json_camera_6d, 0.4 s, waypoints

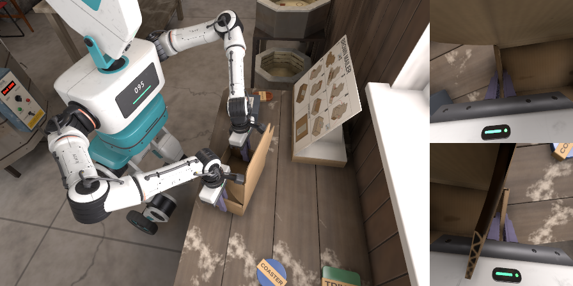R 33 221 907, 21 65 73, -44 73 -53, 9. L 127 53 1024, 21 65 73, -43 73 -53, 10. Base. Camera 1634, -7 -61 -79
{"right": {"position": [0.033, 0.221, 0.907], "rotation": [0.875, 0.208, -0.437, -0.437, 0.728, -0.528], "gripper": 0.009}, "left": {"position": [0.127, 0.053, 1.024], "rotation": [0.877, 0.208, -0.434, -0.434, 0.731, -0.527], "gripper": 0.010}, "base": [0.000, 0.000, 0.000]}

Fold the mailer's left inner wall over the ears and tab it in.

{"right": {"position": [0.033, 0.221, 0.908], "rotation": [0.879, 0.215, -0.426, -0.435, 0.728, -0.529], "gripper": 0.000}, "left": {"position": [0.128, 0.067, 1.041], "rotation": [0.885, 0.206, -0.417, -0.422, 0.731, -0.536], "gripper": 0.007}, "base": [0.000, 0.000, 0.000]}
